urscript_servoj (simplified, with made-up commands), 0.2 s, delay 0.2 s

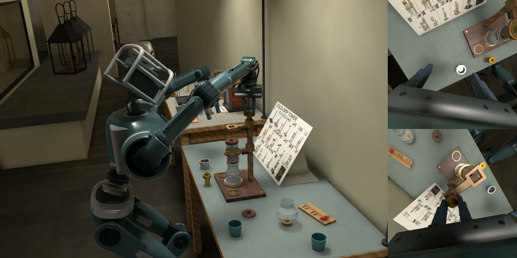R joints 131 -3 -118 50 140 -97 161, 503 9 346, 0 0 -100, -90 43 0, 24. L joints 106 69 -76 116 105 -99 13, 400 277 269, 20 -15 -97, -61 -79 0, 92. Torso joints 252. Base. Camera 49 -1575 897, 12 93 -35, 99 -16 -7
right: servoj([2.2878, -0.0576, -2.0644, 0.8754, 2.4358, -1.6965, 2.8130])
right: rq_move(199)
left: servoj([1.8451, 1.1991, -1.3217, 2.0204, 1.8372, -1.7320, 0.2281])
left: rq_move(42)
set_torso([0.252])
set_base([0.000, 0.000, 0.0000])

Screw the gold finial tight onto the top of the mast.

right: servoj([2.2830, -0.0613, -2.0636, 0.8707, 2.4341, -1.7034, 2.8044])
right: rq_move(164)
set_base([0.000, 0.000, -0.0001])
